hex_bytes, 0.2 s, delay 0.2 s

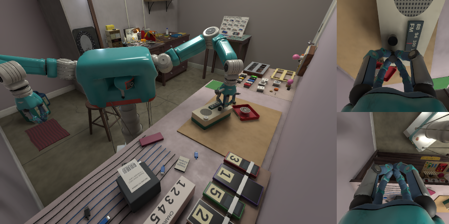R -561 421 520, 1 100 0, 99 -1 16, 5, tips 0 -9 124, 9 0 124, 0 9 123, -9 0 123. L 303 500 726, 0 100 0, -98 0 19, 14, tips 0 15 122, 15 0 122, 0 -13 122, -13 0 122. Base. Camera 598, -1 60 80, 100 2 0

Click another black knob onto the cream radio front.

800800800800800800F7B8008008008008008008008008008008008007F8808850800800800FFF8007F37FA80080080C800800800800800800800800800
